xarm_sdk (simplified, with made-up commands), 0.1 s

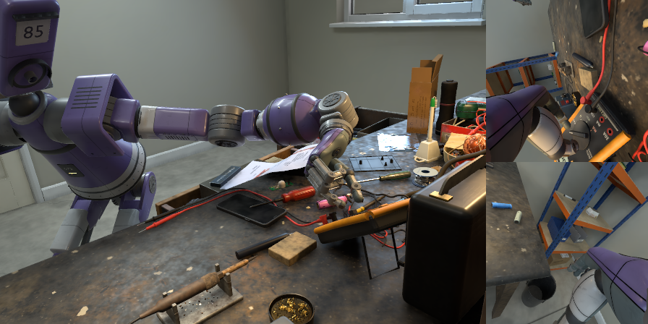R 521 16 104, 0 0 -100, 100 0 0, 96, tips 15 -12 123, 21 106 124, 4 106 125, -13 107 122. L 394 772 91, 75 49 -44, -55 83 -1, 11, tips 15 -28 125, 15 -64 126, 6 -44 74, -10 -40 66. Camera 1017 722 421, -91 -19 -37, -16 98 -9
right.set_servo_cartesian([521.0, 15.6, 104.4, 179.9, 0.0, 90.0])
right.set_gripper_position(850)
right.move_thumb(14.9, -12.0, 123.1)
right.move_index(21.1, 105.6, 124.2)
right.move_middle(3.9, 106.3, 125.3)
right.move_ring(-12.6, 106.7, 121.6)
left.set_servo_cartesian([393.7, 772.4, 91.3, -179.2, 64.0, -145.9])
left.set_gripper_position(98)
left.move_thumb(15.4, -27.9, 124.7)
left.move_index(15.3, -64.3, 125.7)
left.move_middle(6.1, -43.7, 74.4)
left.move_ring(-9.9, -40.4, 66.2)

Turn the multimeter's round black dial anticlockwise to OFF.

right.set_servo_cartesian([521.2, 15.9, 104.6, 179.9, 0.0, 90.0])
left.set_servo_cartesian([398.4, 775.2, 85.3, -177.2, 63.9, -143.6])
left.set_gripper_position(100)
left.move_thumb(15.5, -27.8, 124.7)
left.move_index(15.1, -64.9, 125.7)
left.move_middle(6.1, -43.6, 74.7)
left.move_ring(-9.7, -40.4, 66.8)
